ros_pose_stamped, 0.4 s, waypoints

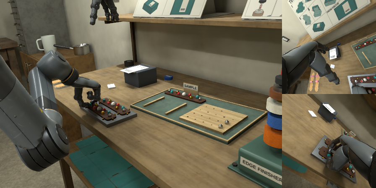R 505 -79 24, 4 -2 -100, 95 -32 5, 0, tips 17 33 108, 25 56 110, 6 44 64, -14 43 57. L 618 -94 323, 0 0 -100, -100 0 0, 96, tips 17 13 122, 29 -106 123, 6 -107 125, -18 -107 121. Camera -114 -773 392, 75 56 -35, 57 -82 -8
right_pose: {position: {x: 0.5047, y: -0.0794, z: 0.0236}, orientation: {x: 0.811, y: 0.585, z: 0.013, w: 0.020}}
right_gripper: {position: 0.0003}
right_thumb: {thumb_x: 0.0167, thumb_y: 0.0334, thumb_z: 0.1078}
right_index: {index_x: 0.0247, index_y: 0.0559, index_z: 0.1099}
right_middle: {middle_x: 0.0056, middle_y: 0.0445, middle_z: 0.0640}
right_ring: {ring_x: -0.0135, ring_y: 0.0426, ring_z: 0.0569}
left_pose: {position: {x: 0.6183, y: -0.0939, z: 0.3234}, orientation: {x: -0.707, y: 0.707, z: 0.000, w: 0.000}}
left_gripper: {position: 0.0960}
left_thumb: {thumb_x: 0.0168, thumb_y: 0.0126, thumb_z: 0.1220}
left_index: {index_x: 0.0291, index_y: -0.1060, index_z: 0.1235}
left_middle: {middle_x: 0.0056, middle_y: -0.1069, middle_z: 0.1246}
left_ring: {ring_x: -0.0180, ring_y: -0.1070, ring_z: 0.1210}

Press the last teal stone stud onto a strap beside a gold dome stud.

right_pose: {position: {x: 0.5049, y: -0.0793, z: 0.0178}, orientation: {x: 0.811, y: 0.585, z: 0.012, w: 0.020}}
right_gripper: {position: 0.0000}
right_thumb: {thumb_x: 0.0182, thumb_y: 0.0404, thumb_z: 0.1049}
right_index: {index_x: 0.0237, index_y: 0.0476, index_z: 0.1044}
right_middle: {middle_x: 0.0056, middle_y: 0.0444, middle_z: 0.0642}
left_pose: {position: {x: 0.6185, y: -0.0939, z: 0.3232}, orientation: {x: -0.707, y: 0.707, z: 0.000, w: 0.000}}
